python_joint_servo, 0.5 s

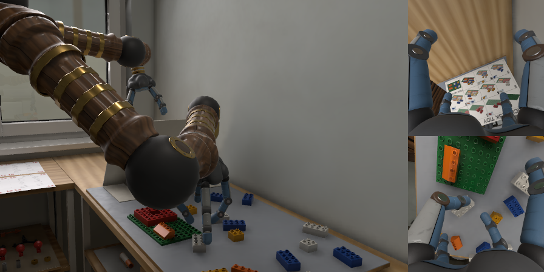R joints 64 54 -100 119 54 -97 80, 549 -220 75, 2 4 -100, 90 -43 1, 38, tips 0 -30 179, 125 0 172, 0 28 178, -127 0 172. L joints -5 81 85 78 -70 -104 132, 724 554 254, 10 -23 -97, 92 38 1, 195, tips 0 110 179, 110 0 179, 0 -110 179, -110 0 179. Torso joints 364. Base. Camera 33 -1056 469, 52 84 -18, 85 -52 2
right.servo_j([1.120, 0.948, -1.737, 2.075, 0.946, -1.689, 1.401])
right.gripper.move(0.038)
right.move_thumb(0.000, -0.030, 0.179)
right.move_index(0.125, 0.000, 0.172)
right.move_middle(0.000, 0.028, 0.178)
right.move_ring(-0.127, 0.000, 0.172)
left.servo_j([-0.096, 1.410, 1.478, 1.363, -1.218, -1.812, 2.306])
left.gripper.move(0.195)
left.move_thumb(0.000, 0.110, 0.179)
left.move_index(0.110, 0.000, 0.179)
left.move_middle(0.000, -0.110, 0.179)
left.move_ring(-0.110, 0.000, 0.179)
torso.move(0.364)
base.move(0.000, 0.000, 0.000)

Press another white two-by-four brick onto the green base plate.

right.servo_j([0.758, 1.024, -1.589, 1.775, 1.029, -1.653, 1.246])
right.gripper.move(0.072)
right.move_thumb(0.000, -0.046, 0.179)
right.move_index(0.146, 0.000, 0.158)
right.move_middle(0.000, 0.046, 0.179)
right.move_ring(-0.145, 0.000, 0.159)
left.servo_j([-0.097, 1.411, 1.477, 1.368, -1.219, -1.814, 2.303])
torso.move(0.363)
